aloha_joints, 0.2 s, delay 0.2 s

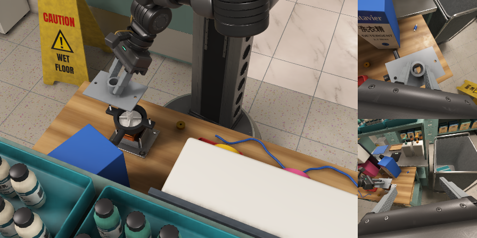R joints 20 106 12 138 -50 6 -51, 443 -373 428, 74 34 -58, 42 -91 -1, 110. L joints 103 9 -104 120 -70 -28 -8, 512 10 190, 51 -24 -83, -45 -89 -1, 33. Torso joints 797. Camera 1029 536 972, -51 -33 -79, -54 84 -1
[1.801, 0.160, -1.811, 2.087, -1.217, -0.496, -0.136, 0.30, 0.347, 1.850, 0.211, 2.412, -0.872, 0.110, -0.899, 1.00, 0.797]

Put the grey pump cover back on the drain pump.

[1.720, 0.274, -1.855, 2.111, -1.169, -0.588, -0.230, 0.00, 0.351, 1.848, 0.209, 2.410, -0.875, 0.112, -0.900, 1.00, 0.797]
